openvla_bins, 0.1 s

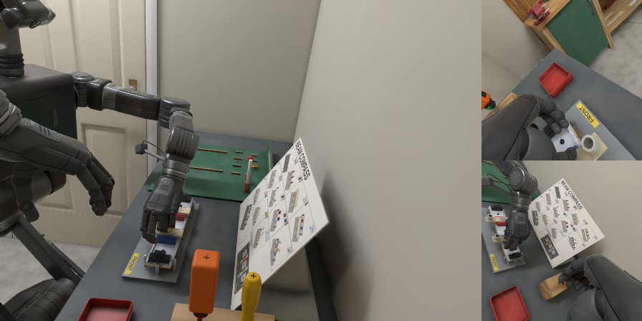R -249 64 459, -11 90 43, 84 -15 52, 64, tips 14 7 124, 21 86 126, 4 87 126, -13 87 122, -27 89 109. L -204 173 789, -11 90 43, 23 -40 89, 28, tips 18 -28 124, 24 -71 125, 6 -71 125, -10 -40 66, -22 -40 59. Base. Camera 593, 11 -90 -43

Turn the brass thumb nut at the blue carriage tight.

128 128 128 128 128 128 170 128 128 128 128 128 128 128 128 128 128 128 128 128 128 128 131 128 129 128 128 128 95 128 129 128 128 128 128 128 128 128 128 128 128 128 128 128 128 128 128
